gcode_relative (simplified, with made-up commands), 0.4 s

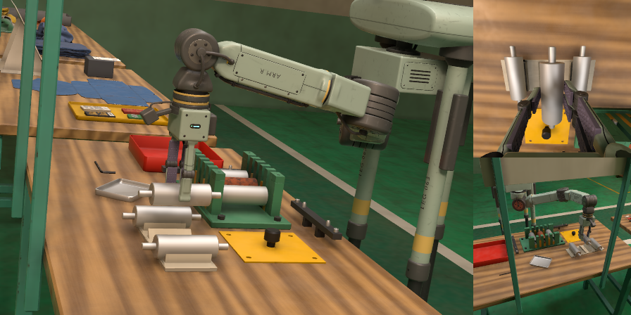R 763 285 106, -1 0 -100, -4 -100 0, 39. Base. Camera 1220 1562 474, -39 -90 -22, -92 37 13

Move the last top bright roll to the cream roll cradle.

G91 G1 X5.9 Y7.0 Z-43.6 A0.0 B0.0 C0.0 S0.0
